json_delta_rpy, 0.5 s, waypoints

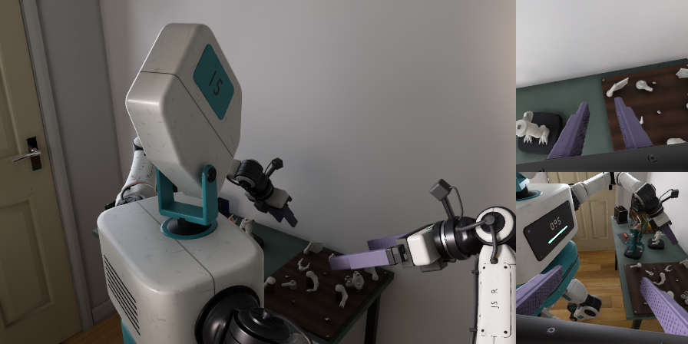R 335 -161 1072, -28 83 -48, 96 22 -18, 128. L 533 311 883, 61 14 -78, 26 -97 2, 42. Camera -231 -671 1533, 52 77 -37, 83 -56 -1

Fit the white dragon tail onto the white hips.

{"left": {"position": {"x": -3.2, "y": -54.8, "z": 0.1}, "rotation": {"roll": -0.3, "pitch": 1.3, "yaw": -33.5}}}
